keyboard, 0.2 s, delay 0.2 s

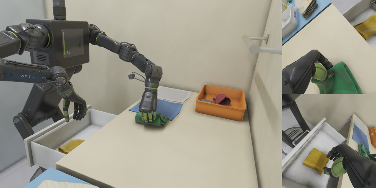R -293 431 827, -7 98 -17, 42 18 89, 32, tips 15 23 124, 21 70 125, 4 70 125, -12 71 122, -27 73 109. L 43 433 866, 8 95 31, 26 -32 91, 6, tips 15 -30 126, 22 -51 126, 4 -51 126, -13 -48 122, -27 -49 109. Base. Camera 1293, 2 34 94, 100 -5 0

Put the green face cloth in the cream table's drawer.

L> a2 r29 w6 k3 e1 j1 x6
